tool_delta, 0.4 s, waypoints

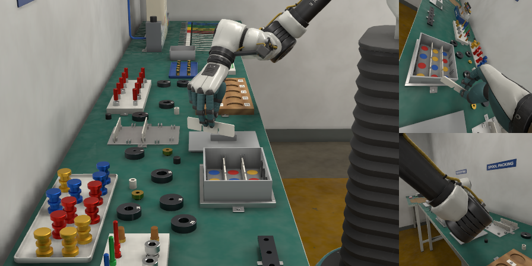R 23 444 1279, -5 100 -7, -51 -9 -86, 0, tips 15 40 124, 24 53 125, 7 53 125, -10 43 56, -22 42 51. Base. Camera 551, 0 35 94, 100 0 0

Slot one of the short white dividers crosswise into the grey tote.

R592555507500507440500t501510497i499496498m499495497r500500500l501499501 B500500500
